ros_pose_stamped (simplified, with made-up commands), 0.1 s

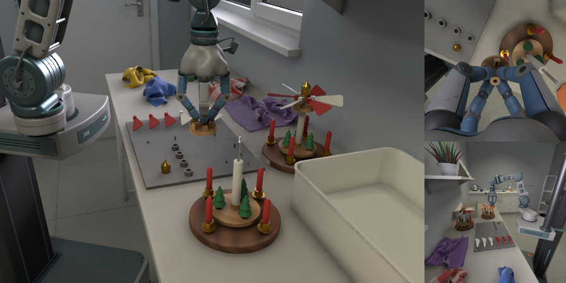R 521 -87 238, 0 1 -100, 23 -97 -1, 13, tips 0 -16 157, 16 0 158, 0 16 157, -16 0 158. Base. Camera 683 -854 563, -16 88 -45, 98 19 3
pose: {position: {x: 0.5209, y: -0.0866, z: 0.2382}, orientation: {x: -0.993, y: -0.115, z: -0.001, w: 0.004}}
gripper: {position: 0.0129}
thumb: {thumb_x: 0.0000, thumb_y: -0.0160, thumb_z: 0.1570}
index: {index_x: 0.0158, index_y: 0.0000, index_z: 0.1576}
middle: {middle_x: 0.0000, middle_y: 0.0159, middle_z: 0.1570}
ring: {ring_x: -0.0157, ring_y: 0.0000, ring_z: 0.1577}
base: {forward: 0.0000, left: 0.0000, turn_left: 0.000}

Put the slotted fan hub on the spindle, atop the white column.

pose: {position: {x: 0.5632, y: -0.1203, z: 0.2702}, orientation: {x: -0.995, y: -0.098, z: -0.004, w: -0.001}}
gripper: {position: 0.0000}
thumb: {thumb_x: 0.0000, thumb_y: -0.0089, thumb_z: 0.1538}
index: {index_x: 0.0018, index_y: 0.0000, index_z: 0.1510}
middle: {middle_x: 0.0000, middle_y: 0.0041, middle_z: 0.1509}
ring: {ring_x: -0.0016, ring_y: 0.0000, ring_z: 0.1511}
